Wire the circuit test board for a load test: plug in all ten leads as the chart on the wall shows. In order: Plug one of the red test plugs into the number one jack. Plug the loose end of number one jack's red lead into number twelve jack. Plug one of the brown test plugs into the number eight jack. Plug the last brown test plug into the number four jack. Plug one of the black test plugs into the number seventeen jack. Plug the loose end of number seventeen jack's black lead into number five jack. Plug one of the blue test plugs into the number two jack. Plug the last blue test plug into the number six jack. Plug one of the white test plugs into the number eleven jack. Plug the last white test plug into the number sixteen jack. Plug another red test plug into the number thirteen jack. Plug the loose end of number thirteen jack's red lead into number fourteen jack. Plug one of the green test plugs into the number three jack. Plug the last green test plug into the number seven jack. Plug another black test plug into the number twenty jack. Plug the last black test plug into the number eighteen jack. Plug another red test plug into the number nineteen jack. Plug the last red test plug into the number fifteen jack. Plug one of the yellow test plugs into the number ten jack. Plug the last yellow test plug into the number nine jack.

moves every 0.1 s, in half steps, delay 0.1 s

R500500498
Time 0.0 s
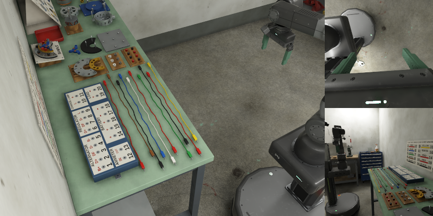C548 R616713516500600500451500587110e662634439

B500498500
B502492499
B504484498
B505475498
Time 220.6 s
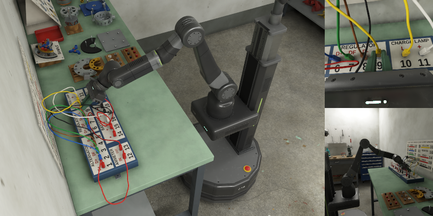C548 R405770497433567470459501591011e527690528

hold
R500508500
R500516500
R498520499503500499500
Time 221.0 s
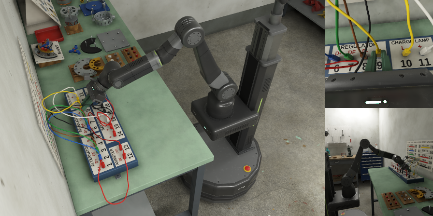C548 R405771497432567470459500591011e527690528

R498522499
R498524499501500498500
R496530500
R496530500
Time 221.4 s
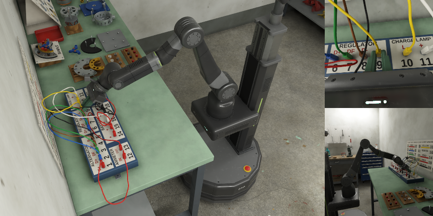C548 R405773497433567469459500591011e526691528

hold
hold
hold
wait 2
R500510500
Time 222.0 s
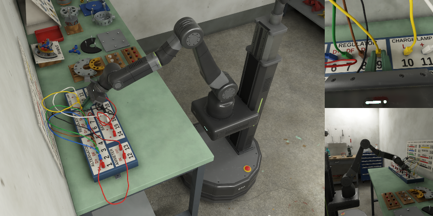C548 R405773497433567469459500591011e526691528

R502500501501502503510
R502498501499502502508
hold
R501498503
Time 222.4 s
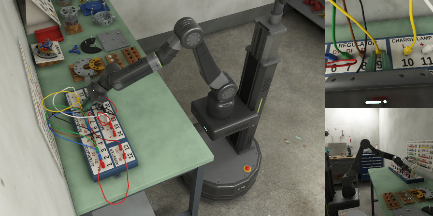C548 R405773497433567470460501591020e526691528

hold
hold
R506494501
R524470509
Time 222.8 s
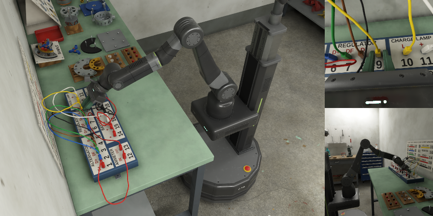C548 R405773497433567470460501592019e527690528

R544442518501500503504
R565420525503500499500
R579414525502500495540
R589416517505500489537
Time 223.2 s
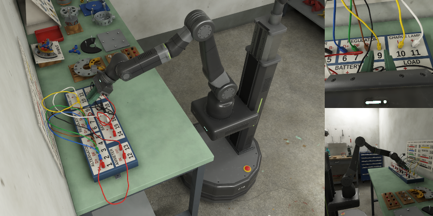C548 R418757502433568471460500592044e543683534

R598422507507500484500
R605430497509500480500
R610436491509500480500
R608440485509500480500
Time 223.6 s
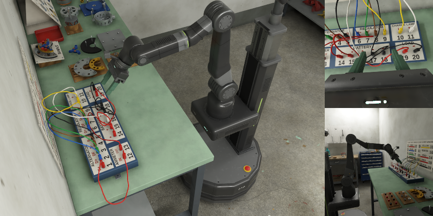C548 R441742502443578475460500592060e562678540

R601444485506500481500
R582456489504500486500
R561468492503498493500
R531484494
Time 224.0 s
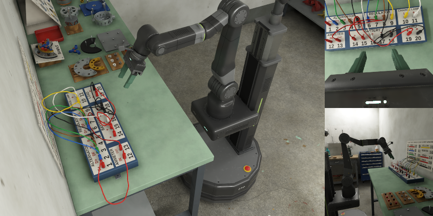C548 R459732500451584478459500591060e574677545

R510496498501500498500
hold
hold
hold
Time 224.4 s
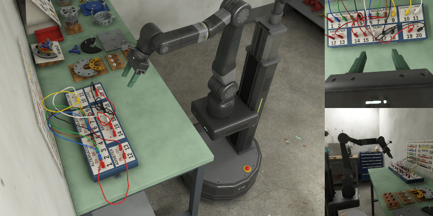C548 R460731499451585479459500591060e575677546

hold
hold
hold
hold
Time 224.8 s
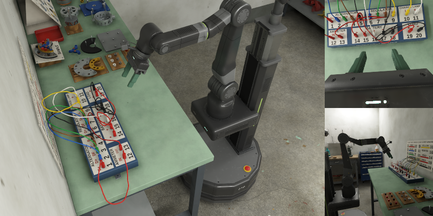C548 R460731499451585479459500591060e575677546

hold
hold
hold
hold
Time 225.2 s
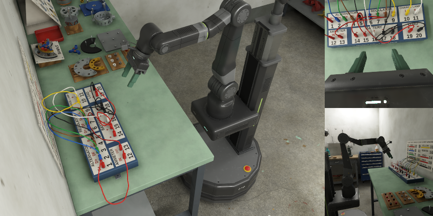C548 R460731499451585479459500591060e575677546

done
